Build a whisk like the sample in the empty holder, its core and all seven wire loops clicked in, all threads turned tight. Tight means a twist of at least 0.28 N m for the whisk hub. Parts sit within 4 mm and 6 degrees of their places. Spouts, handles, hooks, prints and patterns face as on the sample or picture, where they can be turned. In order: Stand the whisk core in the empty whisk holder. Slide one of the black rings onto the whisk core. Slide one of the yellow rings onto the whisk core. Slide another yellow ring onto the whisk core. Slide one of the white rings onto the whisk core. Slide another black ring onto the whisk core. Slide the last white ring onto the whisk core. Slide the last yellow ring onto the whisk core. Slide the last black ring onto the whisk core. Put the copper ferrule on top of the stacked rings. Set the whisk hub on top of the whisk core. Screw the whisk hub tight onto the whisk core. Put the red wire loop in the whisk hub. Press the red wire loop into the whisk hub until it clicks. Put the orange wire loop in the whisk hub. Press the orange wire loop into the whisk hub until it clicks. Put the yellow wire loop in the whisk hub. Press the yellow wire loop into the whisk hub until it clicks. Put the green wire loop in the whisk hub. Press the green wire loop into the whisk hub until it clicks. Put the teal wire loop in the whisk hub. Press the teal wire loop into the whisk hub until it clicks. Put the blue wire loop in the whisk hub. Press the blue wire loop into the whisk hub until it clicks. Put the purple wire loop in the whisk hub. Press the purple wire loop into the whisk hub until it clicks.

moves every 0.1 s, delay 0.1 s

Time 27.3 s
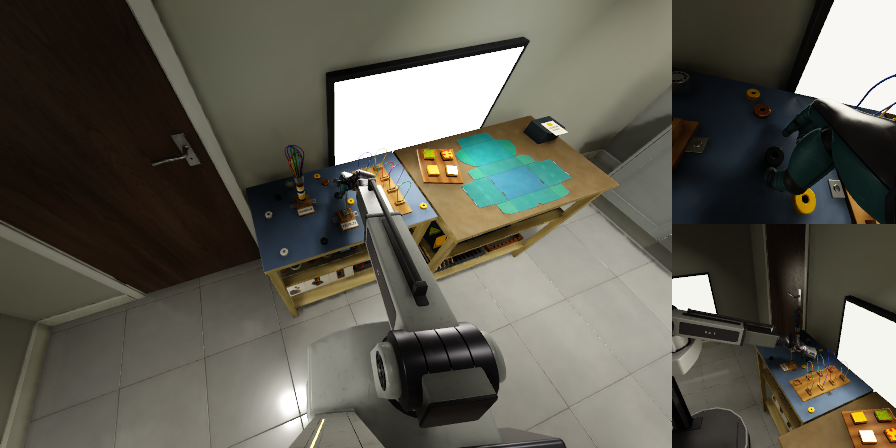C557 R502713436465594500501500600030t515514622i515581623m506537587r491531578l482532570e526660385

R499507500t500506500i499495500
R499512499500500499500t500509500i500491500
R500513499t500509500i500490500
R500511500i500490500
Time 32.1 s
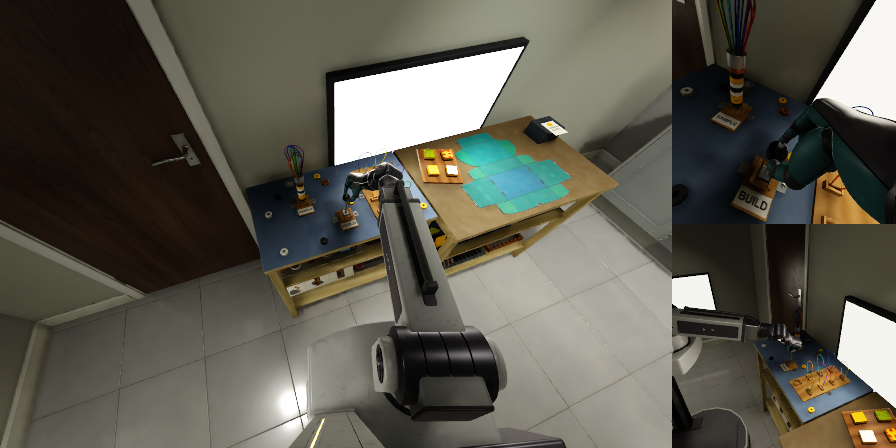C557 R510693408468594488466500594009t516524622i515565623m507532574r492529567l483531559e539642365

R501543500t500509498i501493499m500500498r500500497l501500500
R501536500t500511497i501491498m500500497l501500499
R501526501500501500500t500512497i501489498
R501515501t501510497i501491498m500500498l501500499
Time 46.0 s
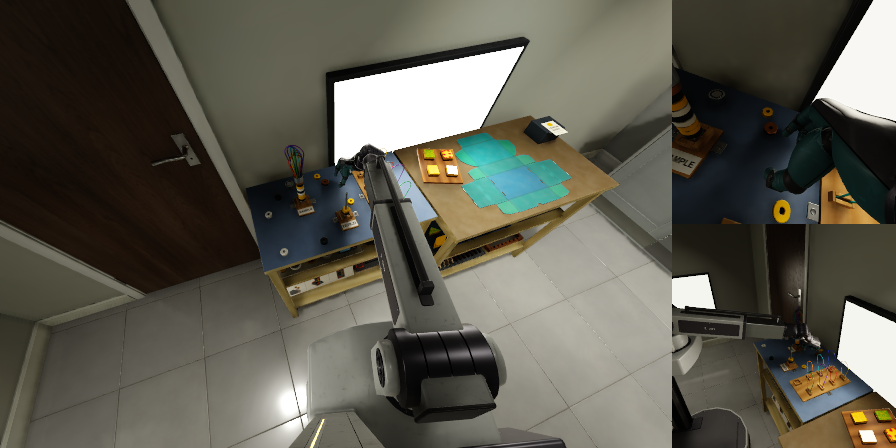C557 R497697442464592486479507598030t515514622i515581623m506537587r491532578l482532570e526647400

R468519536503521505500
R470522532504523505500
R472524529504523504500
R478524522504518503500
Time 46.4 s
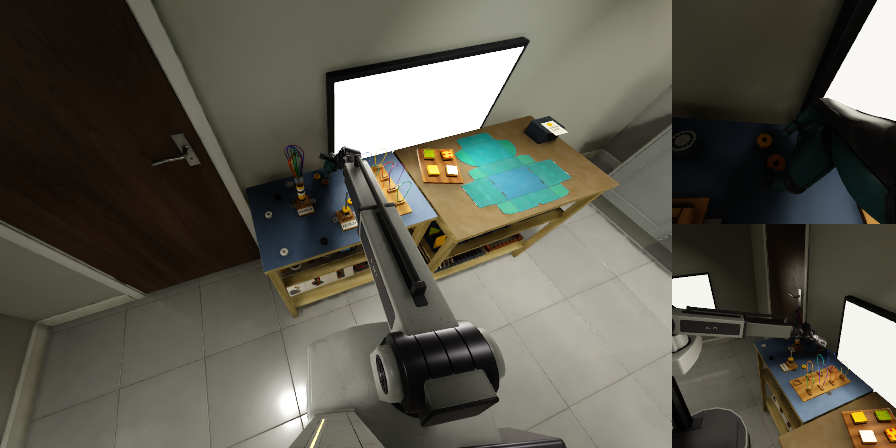C557 R483706458455590501511504599030t515514622i515581623m506537587r491532578l482532570e509657406

R486521513504512502500
R493515506502507501500
hold
R501501500
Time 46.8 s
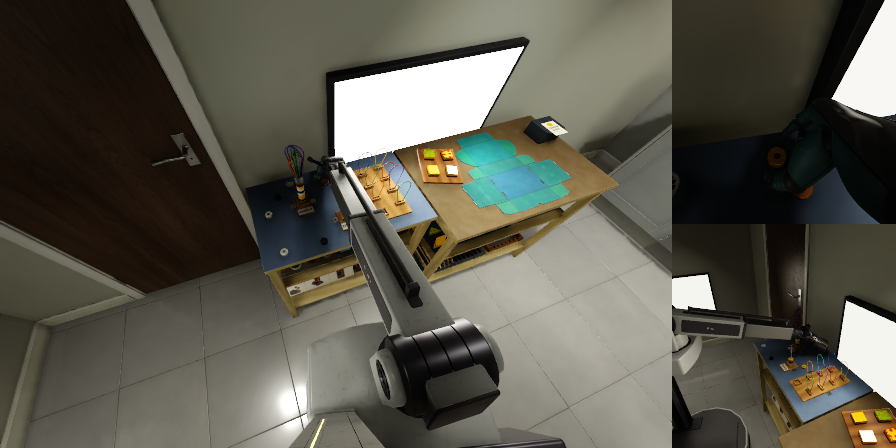C557 R477713464454588512526501597030t515514622i515581623m506537587r491532578l482532570e503664407

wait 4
R501500500
hold
hold
R501506501t500501500i500496500
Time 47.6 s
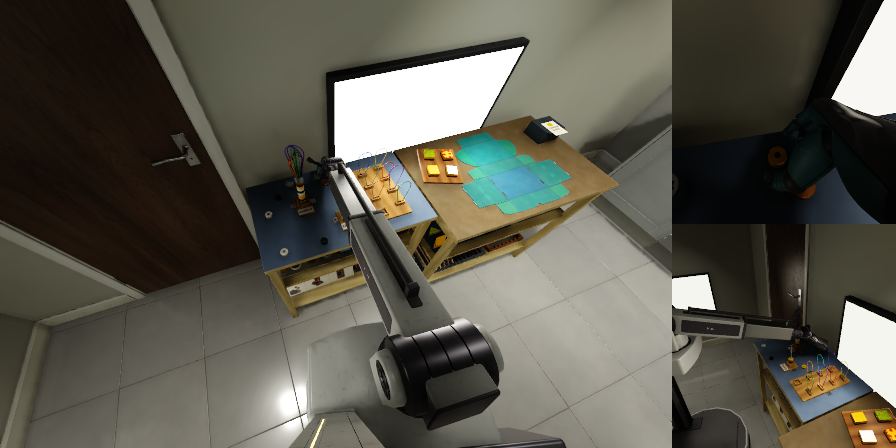C557 R478713464454588512526501597030t515514622i515581623m506537587r491532578l482532570e503664407

R501512501t500505500i500493500
R501513501t500508500i500490500
R501511501t500510500i500489500
R501506501500500499500i500489500
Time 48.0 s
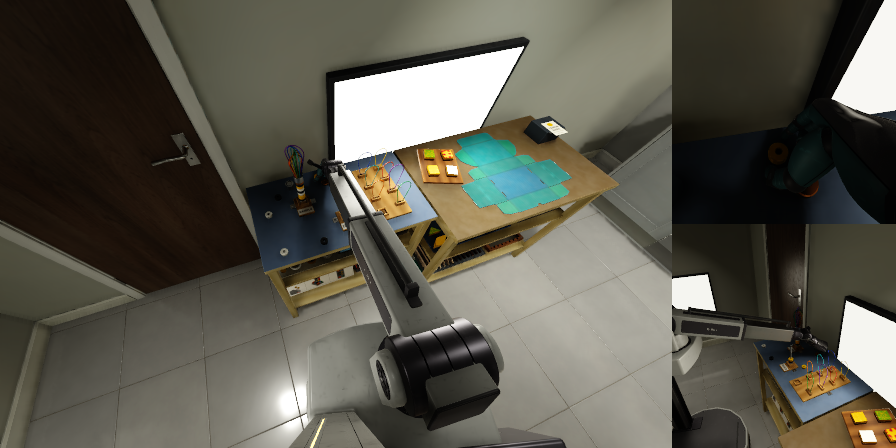C557 R478718464454588512526500597018t516521622i515571623m506537587r491532578l482532570e503669408

R501503500t499505500i499495500
Rt498507499i500496499
Rt498510499
Rt498506499i500501500
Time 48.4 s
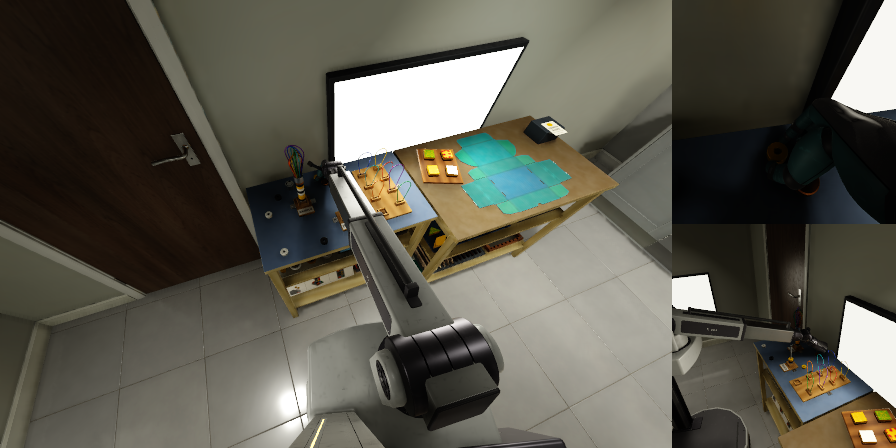C557 R478719464455588512526501597013t517523623i515565622m506537587r491532578l482532570e503669408

R500503502501500500500t498506498i500498500m500499499r500499499
Rt499510497i502490499m501498496r500499496l501500497
R501502501t499515496i502484497l502499496
R501500500t499514496m500498496r500499496
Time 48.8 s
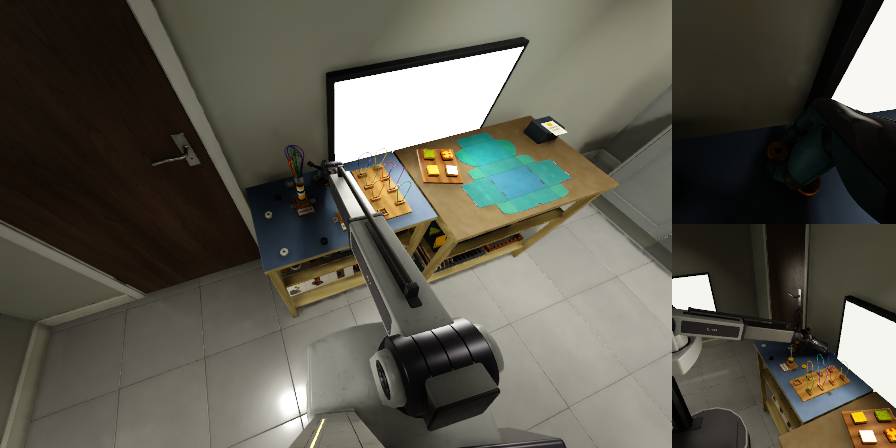C557 R478719464455588512526500597010t517525622i516564623m506535584r492531576l482532568e503669408

R503493498500499500500t499518495i502485496m500498496r500499496l502499496
R506483493500498500500m500498496r500499496l501499496
R512473483500496501500t500513497i502490498m500499496r500499496l501499496
R518467473500493501500t500508499i501493499m500499496r500499496l501500497
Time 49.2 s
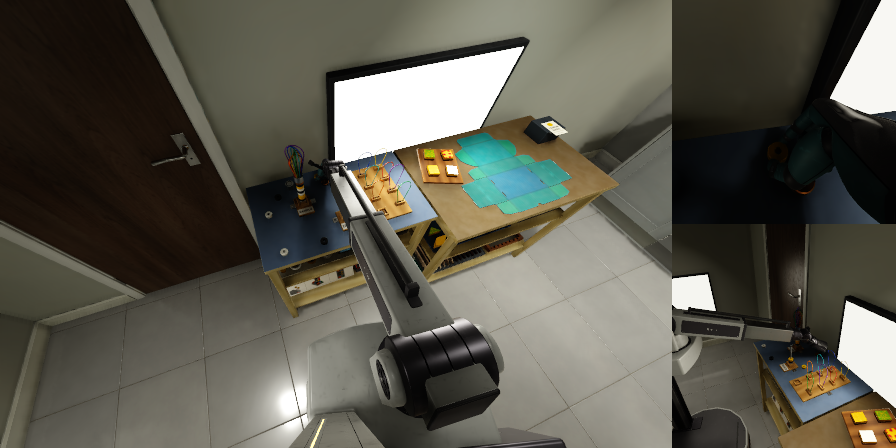C557 R481712460454588511523500597008t516525622i516564623m507533579r492530572l483530563e507663404

R523465466499491501500t501509498i501492498m500499496r500499496
R524465463499491501500t501510498i501490498m500499496r500499496l500501498
R523465462499490501500t501512497i501488498m500499496r500499496l500500498
R523464462499489501500t501514496i502487497r500500496l500500498
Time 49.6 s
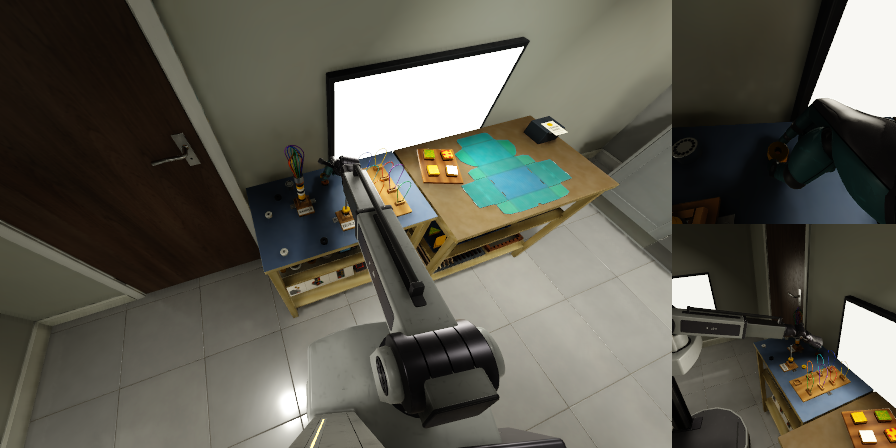C557 R489699446453588505512501599008t516525622i515565623m507532575r492529568l483531560e519649390

R521464462499489500500t501515496i502485497m500500497r500500496l500501498
R520464461499489500500t502517495i503484496
R520466460500488500500m500501498r500500497
R521469459500487500500l501500500
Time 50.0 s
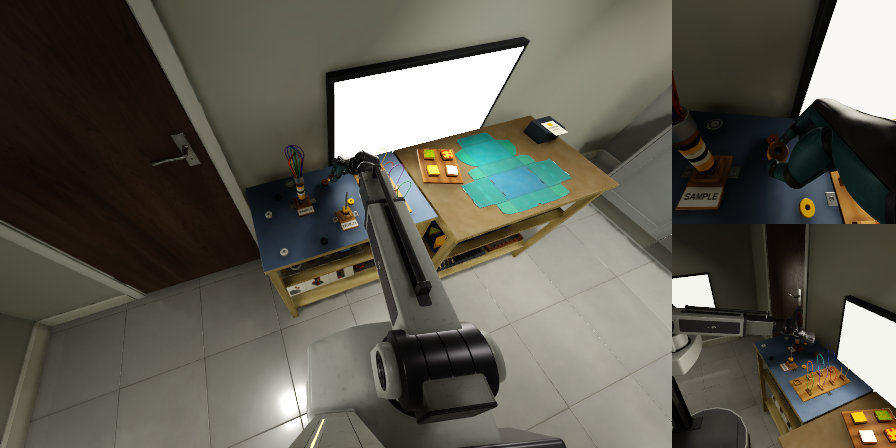C557 R498683428453588497495501600008t516525622i516564623m507532571r492529565l483531557e531635376

R524477459500487500500m500500499
R525486461500488500500
R521497470500491500500
R514505482500494500500
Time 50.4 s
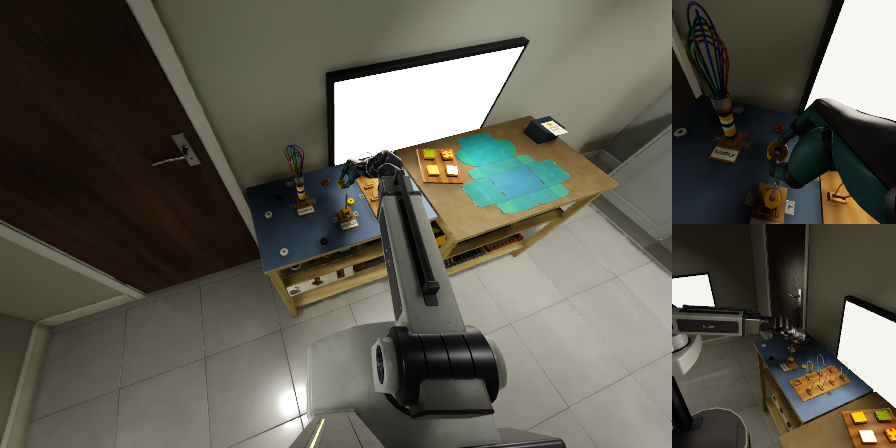C557 R508674411454588490478500598008t516525622i517564623m507532570r492528564l483531556e541630364

R507505492
Rt502512497i500490498
Rt502508498i500494499l500500501
Ri500493499m500500502r499501500l501500502
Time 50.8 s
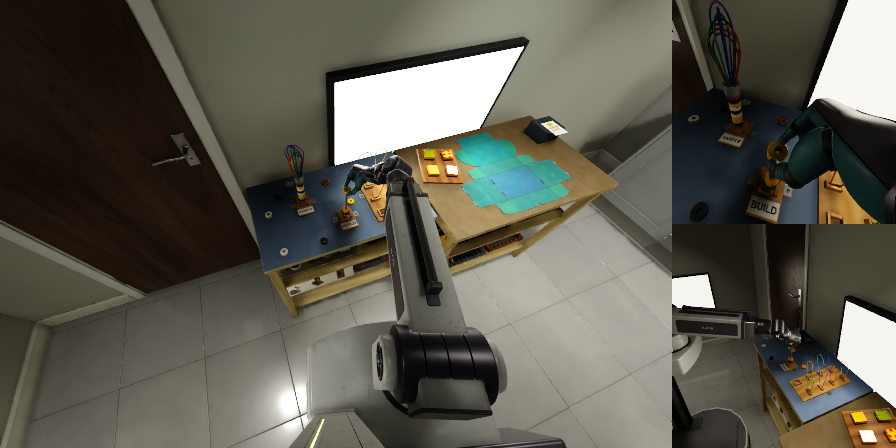C557 R510676407455588488474500597008t517525622i516565623m507532570r492528564l483531556e543631363

Rl501500503
Rt500508498m500501503r500501500
R501503502
R501507504
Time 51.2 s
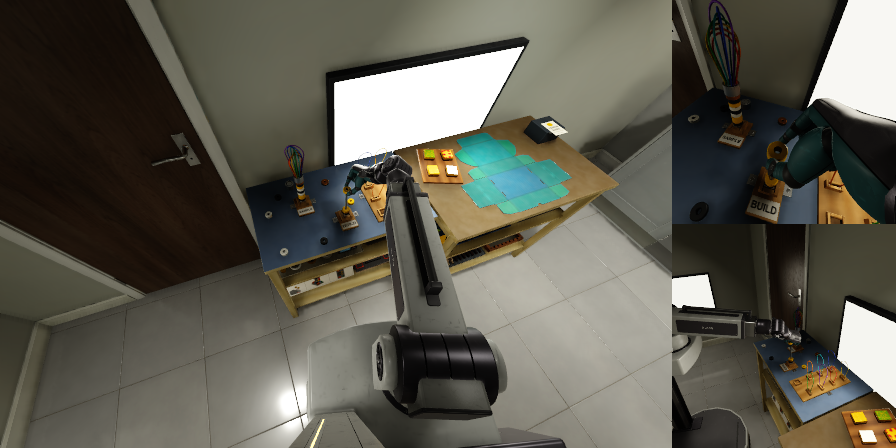C557 R510676407455588488474500597008t518525622i515565623m507533573r492529566l483531558e543631363

R501511504
R501514502
R501520501
R501529501
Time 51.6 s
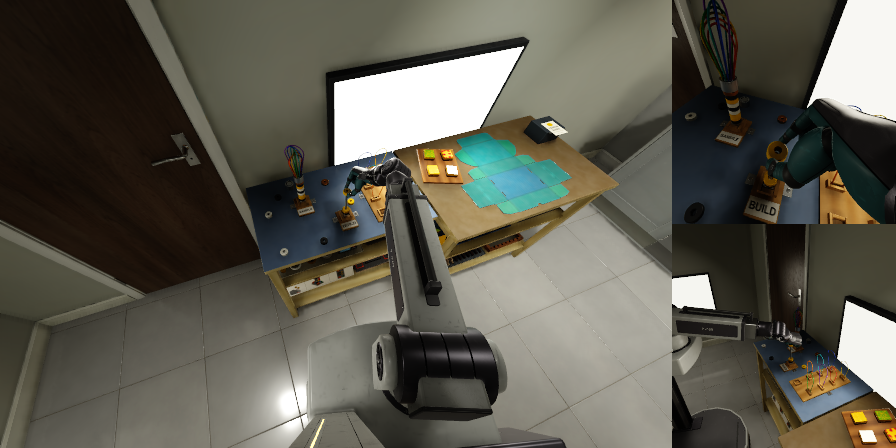C557 R510681408455588488474500597009t518525622i515565623m507533573r492529566l483531558e543636364

R501537501
R501541501t499509498i501492499r499500500l500500502
R501536500t498511497i501491498m500500499r499500498l500500501
R502526500t499513497i502489498m500499498
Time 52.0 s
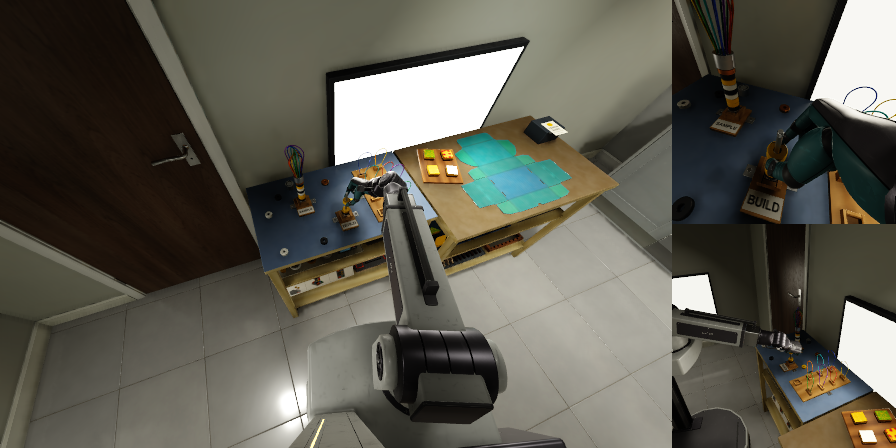C557 R510698408454588488474500597009t518525623i515564623m507533573r492529566l483531559e543650365

R502516501t499514496i502487497r500500497l501500499
Rt499515496i502485497m500500498
R501501501t499516495i502484496
hold
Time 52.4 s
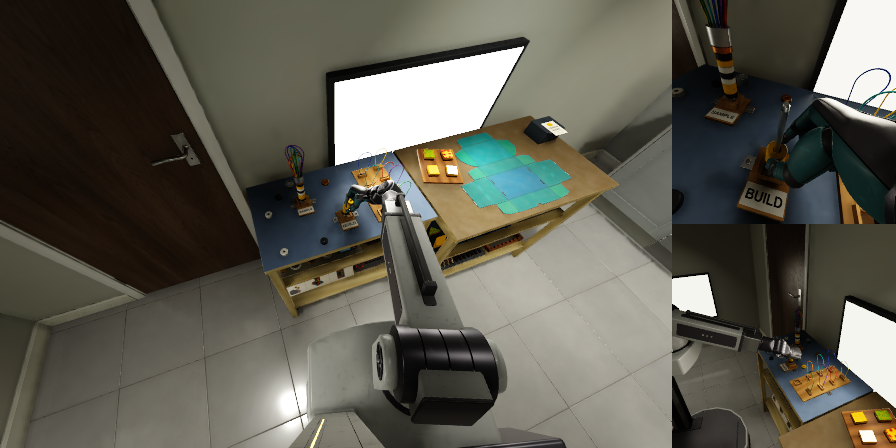C557 R511703408455588488474500597008t518525622i516564622m507533571r492529565l483531557e544653365

Rm500500499
Rt499508498i501492499r500500499
Rt500499500i500499500m500500501r500500501l500500501
R501499501i500501500m500500501r499500500l500500501
Rr500500499l501500500
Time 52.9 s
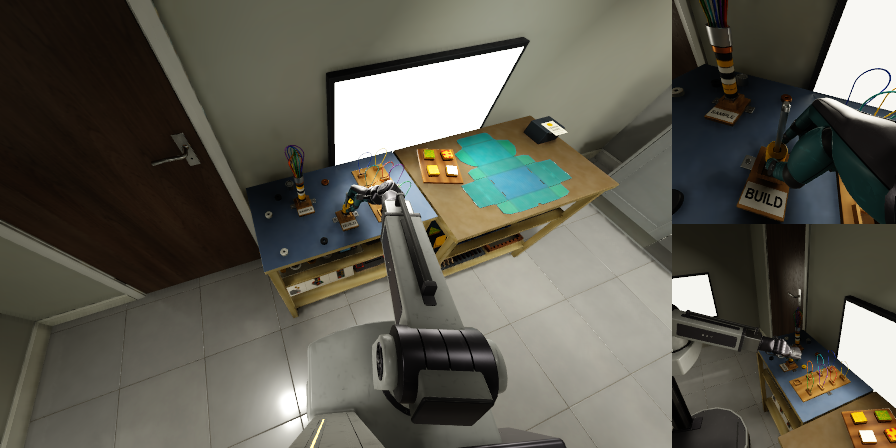C557 R511703408455588488474500597010t519524623i515565623m507533571r492529565l483531557e544653365

Rt499500500i500501500r500500499l500500499
Rt500499500i500501500
Rt499495499i499505500r500500501l500500501
Rt498493499i499510500m500501507r500500505l500500505
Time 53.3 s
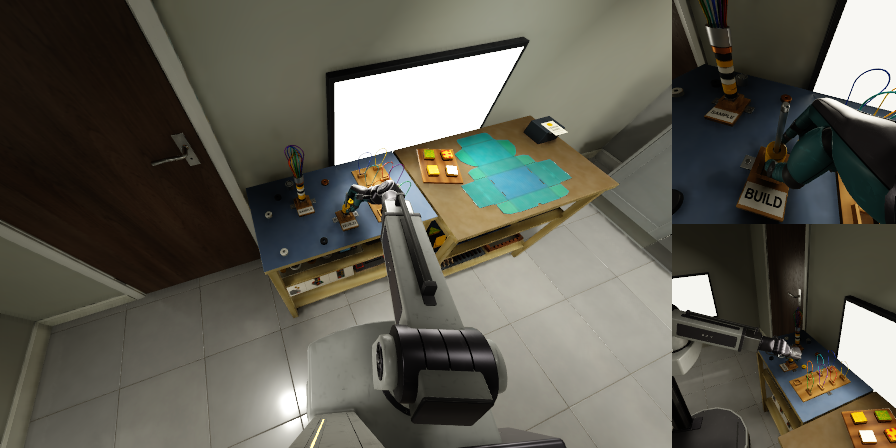C557 R511703408455588488474500597012t518523623i515566623m507533571r492529565l482531557e544653365

Rt498491499i500512500m500502507r500499506l500501509
Rt498492500i500511500m500502510r499501508l500500505
Rt498496500m500502505r499502506l500500506
Rt499500500r499502505l500500505
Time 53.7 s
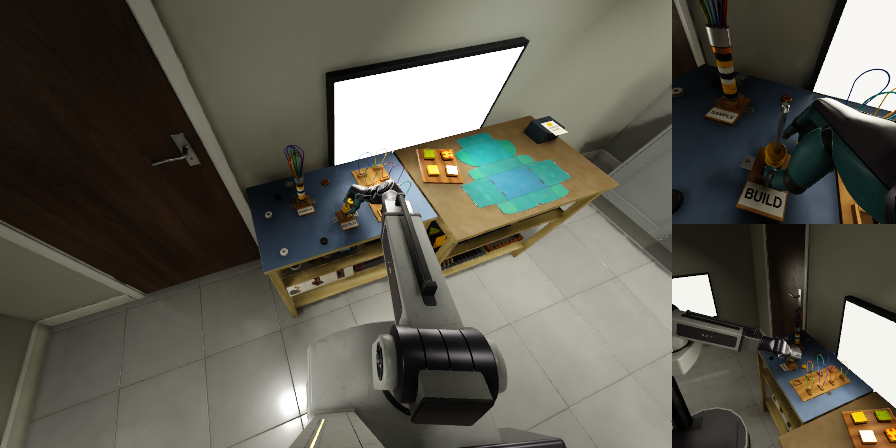C557 R511703408455588488474500597029t516513622i515580623m507535581r492529573l482531564e543653365

Rm499501503r500502504l500502506
Rl500501502
Rl500501502
Rm500500502
hold
Rm500500502
